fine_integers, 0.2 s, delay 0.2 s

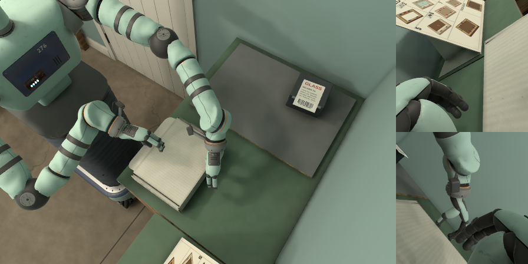R 489 29 111, 49 10 -87, 85 18 50, 43, tips 13 12 105, 18 67 106, 3 67 106. L 681 63 51, 6 -8 -99, -57 81 -10, 43, tips 14 -11 105, 18 -67 105, 3 -67 105. Base. Camera 836 -151 925, -29 33 -90, 81 58 -5
48890,2940,11132,17333,21449,5676,4287,1286,1156,10477,1778,6685,10552,319,6721,10550,68062,6336,5071,-9346,29626,-1528,4349,1354,-1102,10506,1800,-6700,10541,325,-6722,10542,0,0,0

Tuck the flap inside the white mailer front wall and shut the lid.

46909,3141,10914,17247,21537,5687,7688,1281,-744,10434,1781,8473,10563,316,8604,10558,68053,6321,5038,-9373,29610,-1540,4410,1472,-1103,10521,1823,-6724,10544,327,-6737,10546,2,-4,-2
